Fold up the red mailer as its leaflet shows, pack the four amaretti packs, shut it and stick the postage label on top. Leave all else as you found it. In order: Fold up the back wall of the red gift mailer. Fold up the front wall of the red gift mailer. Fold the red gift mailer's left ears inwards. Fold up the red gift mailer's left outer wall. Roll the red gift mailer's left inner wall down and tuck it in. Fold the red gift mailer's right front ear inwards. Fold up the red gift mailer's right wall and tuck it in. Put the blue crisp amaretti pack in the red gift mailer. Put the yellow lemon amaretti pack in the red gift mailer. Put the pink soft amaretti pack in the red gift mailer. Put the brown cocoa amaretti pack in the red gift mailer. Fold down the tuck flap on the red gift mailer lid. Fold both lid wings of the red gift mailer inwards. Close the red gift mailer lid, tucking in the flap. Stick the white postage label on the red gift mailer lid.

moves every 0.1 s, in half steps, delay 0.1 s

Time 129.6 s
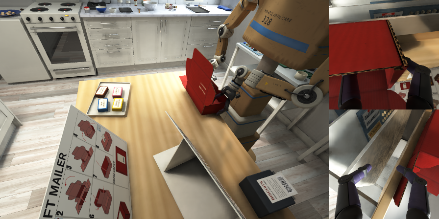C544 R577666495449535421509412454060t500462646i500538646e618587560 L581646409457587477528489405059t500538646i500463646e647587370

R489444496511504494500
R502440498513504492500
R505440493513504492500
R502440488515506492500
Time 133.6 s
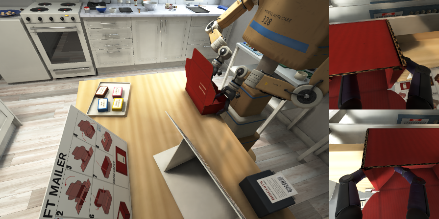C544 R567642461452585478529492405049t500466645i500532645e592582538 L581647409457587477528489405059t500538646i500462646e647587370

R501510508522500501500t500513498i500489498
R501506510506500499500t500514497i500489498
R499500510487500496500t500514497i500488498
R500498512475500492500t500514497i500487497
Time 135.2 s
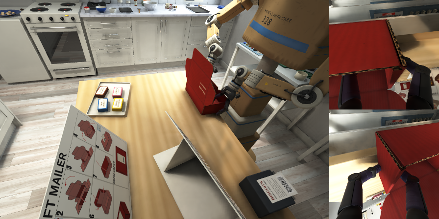C544 R566644466464579450526457414017t500486644i500520647e593575559 L581647409457587478528490405059t500538646i500463646e647587370

hold
hold
hold
hold
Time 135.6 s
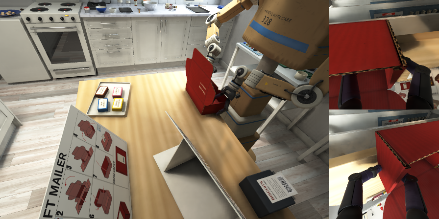C544 R566644466466577447525453415011t500487643i500515645e593574560 L581647409457587478528489405059t500538646i500463646e647587370

hold
R502498500513500504500
R502498500525502508500
R504500497530502510500t500515493i500473485
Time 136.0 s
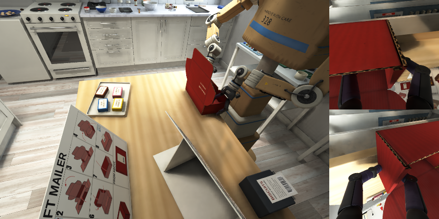C544 R566644466465579450526457414009t500488643i500514645e593575559 L581647409457587478528489405059t500538646i500463646e647587370

R504502497532500509500t500513494i500477487 Li500476501
R504502497532500509500t500510496i500482491
R502502498529500508500t500513495i500480490
R502504500519500505500t500515493i500477489
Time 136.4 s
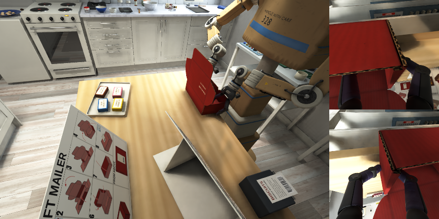C544 R566644466458585469528479406009t500487644i500512643e591578548 L581647409457587478528489405059t500538646i500463646e647587370

Rt500517491i500477488
Rt500520491i500475488
hold
R501502504500500498500
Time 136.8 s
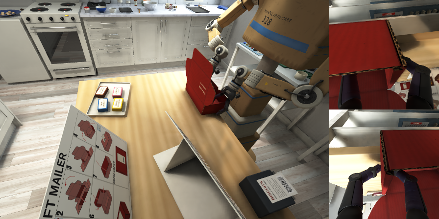C544 R566644465456586475528487405008t500487644i500512643e591580544 L581647409457587478528489405059t500538646i500462646e647587370

R503502504489500496500
R503502504479500493500
R505500503472500490500
R504498501472500490500e497476545
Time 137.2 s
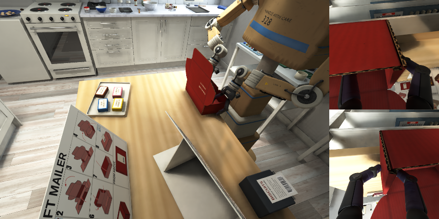C544 R566644466458585469527480406008t500488645i500512644e591578548 L581647409457587478528490405059t500538646i500462646e647587370

R504498499481498495500i500473486
Li500477501
Li500477502
Rt500518490i500478487
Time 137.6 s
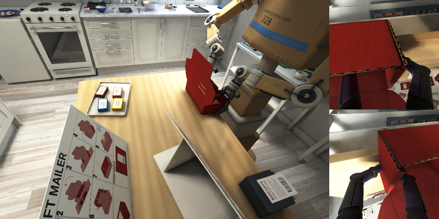C544 R566644466461582459526467409004t500489644i500509643e590575554 L581647409457587478528489405059t500538646i500463646e647586370

hold
hold
hold
R507498495513500504500
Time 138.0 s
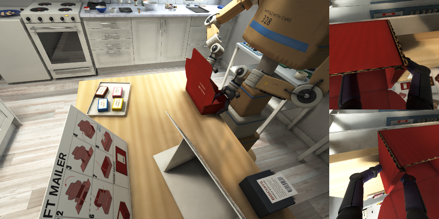C544 R566644466461582459526467409004t500489644i500510644e590575554 L581647410457587478528489405058t500538646i500463646e647586370

R507500493527500508500 Li500476501
R505502491534500509500
R505502493534500509500 Li500475501
R505500495521500505500
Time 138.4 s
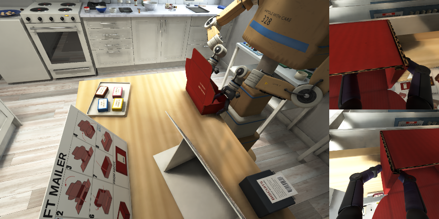C544 R566644466457586472527483405004t500489644i500509643e590578546 L581647410457587478528489405059t500538646i500463646e646586370

Ri500479489
R504500497502500500500
hold
hold
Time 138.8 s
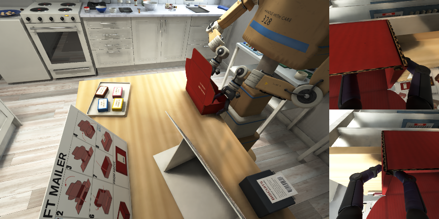C544 R566644466455587481527493404003t500489644i500509643e592581540 L581647409457587478528489405059t500538646i500463646e647586370

R504500499t500514493i500484492 L502510500
R504498499t500505498i500494498 L502500502
R504496501498500498500t500499500i500501500 L503494504
R504494501t500497500i500503500 L503488504i500481500
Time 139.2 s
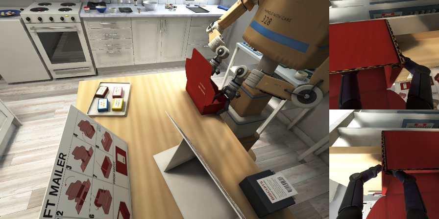C544 R566644466455587481527493404004t500488644i500509643e593582540 L581646409457588477528489405064t500538646i500458648e647587370

R504494501498500500500t500496500i500505500 L503482504i500490499
R500494500t500481501i500520502 L498478502498500500500i500509500
R477492493503500504500t500477501i500525503 L479484493505500505500i500519499
R453492483507500509500 L459492480512500512500i500518499
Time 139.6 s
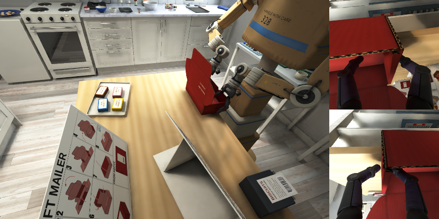C544 R566643466455587480527492404020t500480645i500516644e593582541 L580643410458588476527487405078t500538646i500443648e647588372

R440492477510500511500t500492500i500511501 L448498473514502514500i500512499
R440492478507500509500 L448498477514502514500
R446492488505500505500 L452496487509500509500
R449494497 L453496499
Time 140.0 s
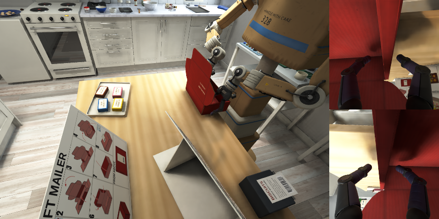C544 R554642462450585485527499404057t500462646i500536646e588579534 L570642405450585484527498404060t500538646i500461647e645585367

R452496503i500501500e475478492 L454496505
R452496503 L452498503
R452498503 L454498501
R452498501500498500500 L454496503
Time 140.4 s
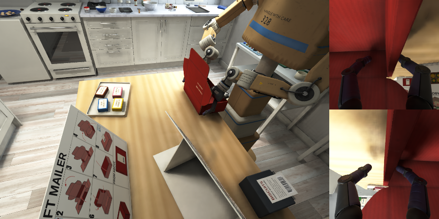C544 R543642462449585486527500404058t500462646i500537646e584575531 L559642405450585485528500404060t500538646i500462647e639583371

R454496501i500501501 L454496503
R454496503 L454496501500498502500
R452496503 L454496501
R452496501 L454496503
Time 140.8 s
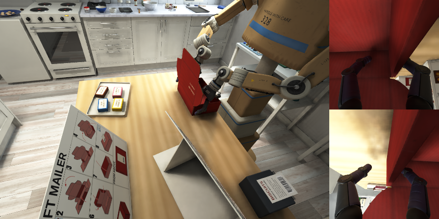C544 R532642462449585485528500404060t500462646i500538647e580571529 L548642406449585485528500404059t500538646i500462647e632580376

R452496501i500499500 L454496503
R462496502 L462496502
R497496508 L497496507
R537496515 L538496513
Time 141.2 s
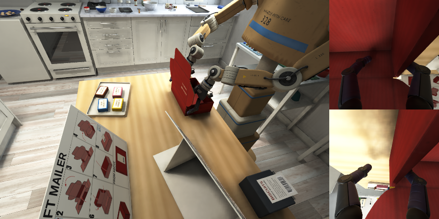C544 R521642462450585485528500404059t500462646i500538647e578568526 L538642406449585485528500404060t500538646i500462647e624575382

R557496516 L559496516
R555498514 L557498516
R534498509 L534500509
R510498502500498500500
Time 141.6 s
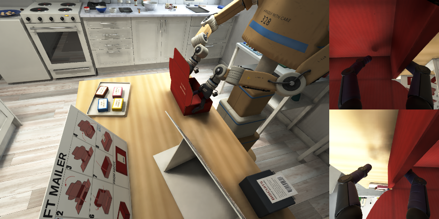C544 R530642465449585485528500404059t500462646i500538647e580571532 L547642409449585485528500404060t500538646i500462647e630579378

hold
hold
hold
L504496499
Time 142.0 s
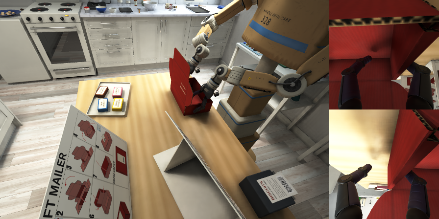C544 R531642466449585485529500404059t500462646i500538647e580571533 L548642410449585485528500404060t500538646i500462647e631580378

R504496501
R506496501
hold
hold
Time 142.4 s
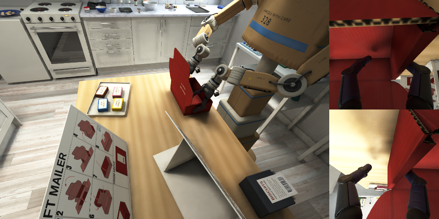C544 R532642466449585485529500404059t500462646i500538647e581572534 L548642409449585485528500404060t500538646i500462647e631580378

hold
R519476495485502496500 L513472494
R537454491471502492500e507500546 L527446488
R539444490464502491500 L532436487
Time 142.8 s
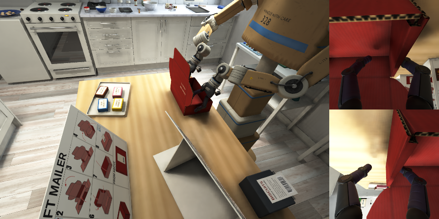C544 R534639465451585479528492404059t500462646i500538647e581572536 L550638409449585485528500404060t500538646i500462647e632580377

R531446491464502491500 L532436487
R517448491463502493500 L533436493
R507452491463502495500 L536438499
R499454492463502495500 L539442504
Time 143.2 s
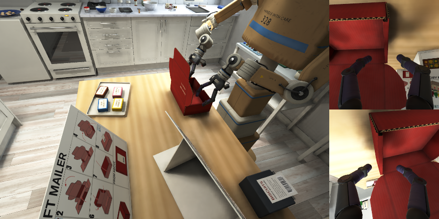C544 R540627462455578458525466409059t500462646i500538647e584572547 L557625407449585486528501404060t500538646i500462647e639585377

R494456489463502497500 L537446507
R497468478463502497500 L525466504
R502480469465502495500 L510488501
R502504461467502497500
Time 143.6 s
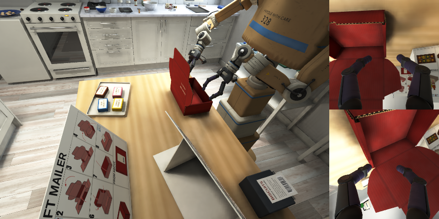C544 R539620458456566439522442422059t500462646i500538647e587572555 L563616408449585486528501404060t500538646i500462647e645589384

R505526463471502498500
R505532477482502499500
R505530491 L504496499500502500500
R506528499
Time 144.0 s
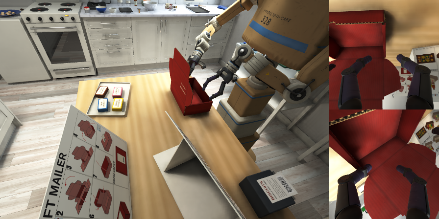C544 R539624452457556429520429432059t500462646i500538647e593577553 L562616408449585485528500404060t500538646i500462647e645589384

R506528501
R506526499t500495501
R506518497t500491502
R505504495t500488502
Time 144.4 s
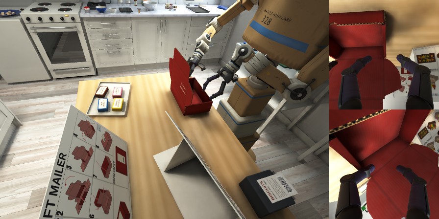C544 R538626452455556430520430432051t500470644i500538647e594578552 L563616408449585486527500404060t500538646i500462647e645589384

R505486495t500486502
R506474497t500487502
R507460503498500500500t500492501
R512442514504498501500t500502500
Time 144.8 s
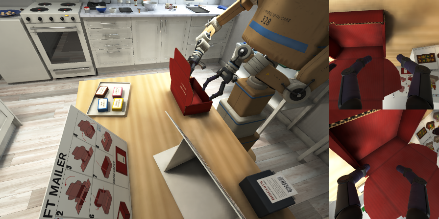C544 R539623452456556430520430432065t500456647i500538647e593578553 L562616407449585486527500404060t500538646i500462647e645589384

R520432527514498502500t500506499
R530436540523498503500e468454529
R533448548525496502500
R521470533518496501500
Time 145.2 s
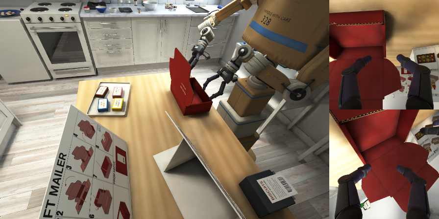C544 R544610459456563436522438424060t500461646i500538647e589571559 L563616408449585486527500404060t500538646i500462647e645590384

R508488513
hold
hold
R502498498
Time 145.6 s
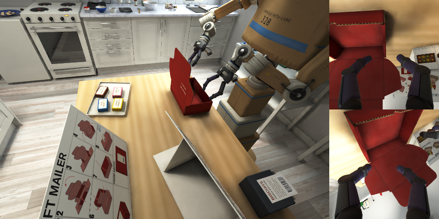C544 R545608462457566439523442421060t500461646i500538647e586567561 L563616408449585486527500404060t500538646i500462647e645590384

hold
hold
L504496497
hold
L504498497
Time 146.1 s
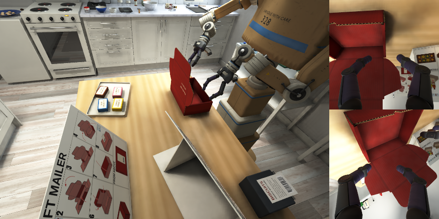C544 R545608462457566439523443421060t500461646i500538647e586567561 L563616408449585486527500404060t500538646i500462647e645590385

hold
hold
B500498500
B499495502
B498490505
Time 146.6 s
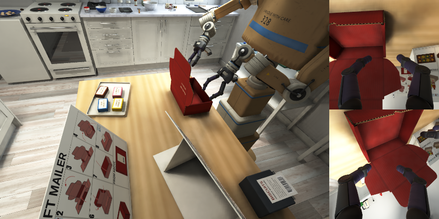C544 R545608462457567439523443421060t500461646i500538647e586567561 L563616408449585486527500404060t500538646i500462647e645590385

B497484508
B496478511
B496472514
B495468516
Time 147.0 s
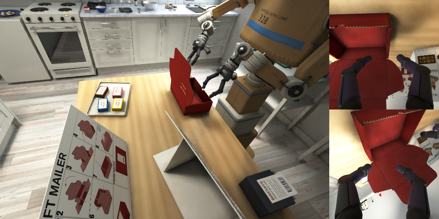C544 R544608467459567438525443422060t500461646i500538647e583567566 L563616413449585484530500405060t500538646i500462647e646590391

B494462519
B494459520
B493454522
B492450524
